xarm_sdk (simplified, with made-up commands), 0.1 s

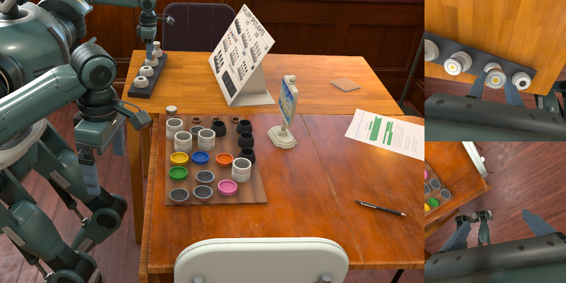R 399 -330 319, 1 0 -100, 0 -100 0, 110. L 170 604 120, 1 1 -100, 21 -98 -1, 38. Base. Camera 693 -911 838, -13 80 -58, 98 20 5
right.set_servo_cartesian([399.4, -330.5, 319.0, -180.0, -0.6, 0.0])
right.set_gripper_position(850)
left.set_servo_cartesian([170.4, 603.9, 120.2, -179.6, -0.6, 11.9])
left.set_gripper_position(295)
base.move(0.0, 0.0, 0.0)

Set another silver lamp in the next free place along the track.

right.set_servo_cartesian([399.5, -330.5, 319.1, -180.0, -0.6, 0.0])
left.set_servo_cartesian([169.5, 605.8, 120.6, -179.4, -0.5, 11.9])
left.set_gripper_position(5)
base.move(-0.1, 0.0, 0.0)
